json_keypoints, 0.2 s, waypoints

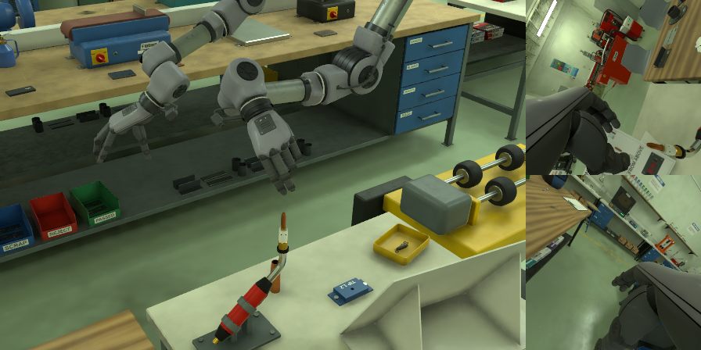R 705 -47 1014, 14 -7 -99, 98 -15 15, 96, tips 15 -12 123, 26 105 124, 5 106 125, -16 106 122, -40 102 103. L 509 402 1115, -34 30 -89, -37 -91 -17, 38, tips 15 -14 124, 22 -66 125, 5 -69 126, -11 -40 66, -27 -38 59. Camera 1009 1249 1685, -41 -77 -49, -88 47 0
{"right": {"points": [688.7, -37.9, 1132.1, 648.3, -37.9, 1005.1, 761.7, -55.5, 1022.0], "thumb": [15.0, -12.0, 123.1], "index": [25.9, 105.4, 124.4], "middle": [5.0, 106.3, 125.3], "ring": [-16.1, 106.2, 121.7], "little": [-39.7, 102.0, 103.2]}, "left": {"points": [549.2, 365.8, 1222.3, 497.8, 375.2, 1110.5, 519.5, 428.4, 1120.1], "thumb": [15.1, -14.3, 124.5], "index": [22.2, -66.4, 125.3], "middle": [5.0, -68.7, 125.5], "ring": [-11.3, -39.9, 65.9], "little": [-27.1, -37.9, 59.2]}}

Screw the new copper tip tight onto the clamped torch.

{"right": {"points": [689.1, -39.2, 1132.7, 647.8, -38.6, 1006.0, 761.5, -55.3, 1022.0]}, "left": {"points": [533.5, 389.7, 1192.1, 507.0, 379.1, 1073.3, 510.6, 424.3, 1077.2], "thumb": [15.1, -25.3, 124.5], "index": [22.4, -63.6, 125.4], "middle": [5.0, -64.6, 125.4], "ring": [-11.5, -39.7, 64.9], "little": [-27.3, -37.9, 58.6]}}
